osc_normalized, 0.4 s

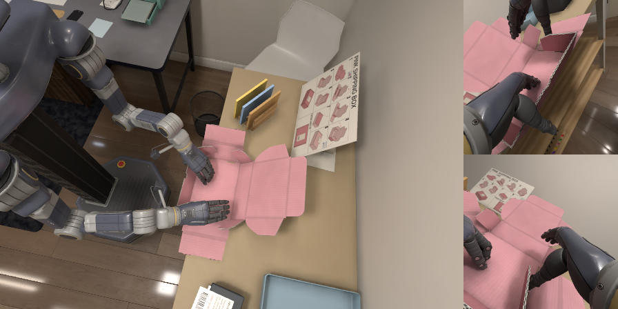R 565 -95 858, 44 38 -82, 83 17 53, 96, tips 14 -13 123, 21 106 124, 4 106 125, -13 107 122, -28 104 102. L 468 37 795, 3 -1 -100, -85 52 -3, 96, tips 15 12 123, 21 -106 124, 4 -106 125, -13 -107 122, -28 -104 102. Base. Camera 612 -302 1753, -2 42 -91, 98 19 7

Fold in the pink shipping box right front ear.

[-0.030, -0.173, 0.011, -0.046, -0.101, 0.011, -1.00, 0.007, 0.008, 0.004, 0.000, 0.000, 0.000, 0.000, 0.000, 0.000, 0.000, 0.000, 0.000, 0.000, 0.000, 0.000, -0.002, 0.003, 0.001, 0.000, 0.000, 0.000, -0.84, 0.000, 0.000, 0.000, 0.000, 0.000, 0.000, 0.006, -0.003, -0.003, 0.000, 0.000, 0.000, 0.000, 0.000, 0.000, 0.000, 0.000, 0.000]
